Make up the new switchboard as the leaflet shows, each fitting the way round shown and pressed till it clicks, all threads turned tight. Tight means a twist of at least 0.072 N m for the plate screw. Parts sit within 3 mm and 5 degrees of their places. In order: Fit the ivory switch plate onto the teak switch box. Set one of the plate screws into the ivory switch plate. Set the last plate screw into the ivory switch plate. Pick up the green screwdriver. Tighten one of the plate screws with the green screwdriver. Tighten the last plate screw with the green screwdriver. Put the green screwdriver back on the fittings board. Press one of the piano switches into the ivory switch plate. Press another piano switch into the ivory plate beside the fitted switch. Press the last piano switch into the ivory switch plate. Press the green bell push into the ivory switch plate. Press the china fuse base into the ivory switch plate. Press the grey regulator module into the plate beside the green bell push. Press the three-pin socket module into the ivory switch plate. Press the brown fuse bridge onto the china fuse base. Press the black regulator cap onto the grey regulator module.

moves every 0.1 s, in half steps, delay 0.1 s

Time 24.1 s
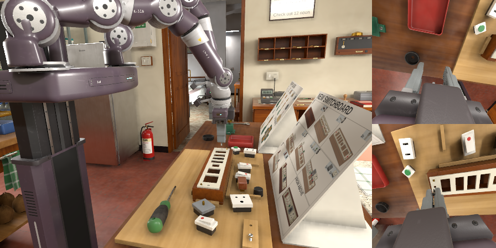C514 R531569458504599513474513404008e484463429 L528560507500600500472500404047e501438501

R497498499502500499500
R496498498
hold
hold
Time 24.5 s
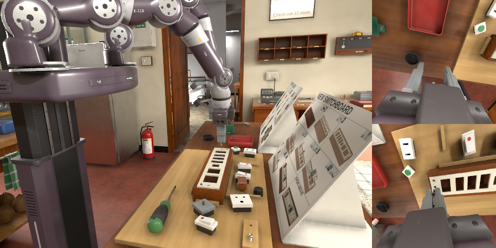C514 R530569457504599513474514405008e484463429 L528560507500600500472500404047e501438501

hold
R499506498503500501500
R500514500506500499500
R497514499
R497508499
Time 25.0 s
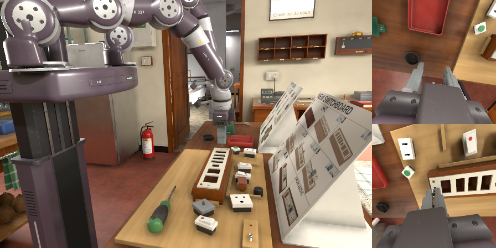C514 R531571457504599515474516405008e484464429 L528560507500600500472500404047e501438501

R496502498
R495500496
R497500495497500502500
R499500498492500502500
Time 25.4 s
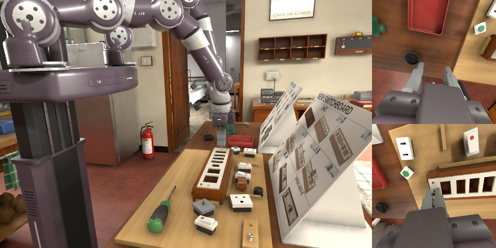C514 R530573457505599516474516405008e484466429 L528560507500600500472500404047e501438501

R498502501486500503500
R499502503482500505500
R499502503488500502500
R498504501
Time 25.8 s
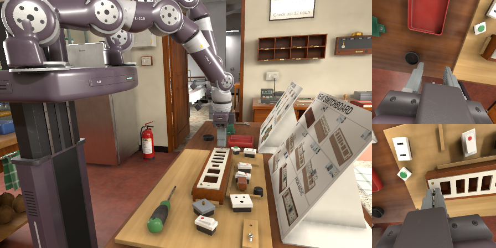C514 R531573458501600506473506404008e483470432 L528560507500600500472500404047e501438501

hold
R496504498500500500500
hold
hold
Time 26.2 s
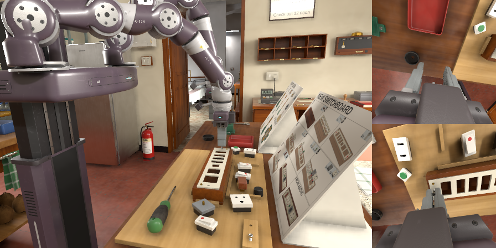C514 R531573458501600504473505404008e483470432 L528560507500600500472500404047e501438501

R496494498495500503500
R496486498487500505500
R500476500484500504500
R497478499485500502500
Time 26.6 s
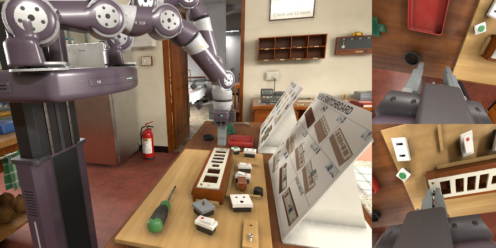C514 R531572458499600498473498404008e483472434 L528561507500600500472500404047e501438501

R497486499491500500500
hold
hold
R496498498
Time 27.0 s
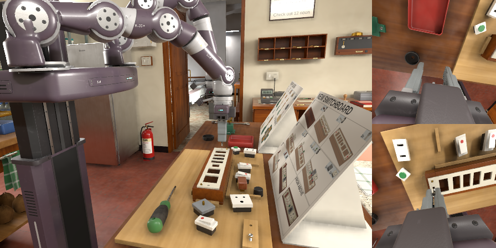C514 R531569458498600492473492404008e482473435 L528560507500600500472500404047e501438501

hold
hold
R496506498497500499500
R498514497494500501500
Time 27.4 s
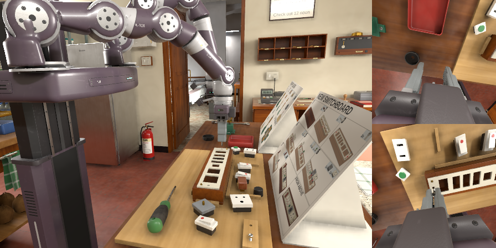C514 R531569458498600493473492404008e482472435 L528560507500600500472500404047e501438501

R498514497
R497508499
R498504501
R498502504
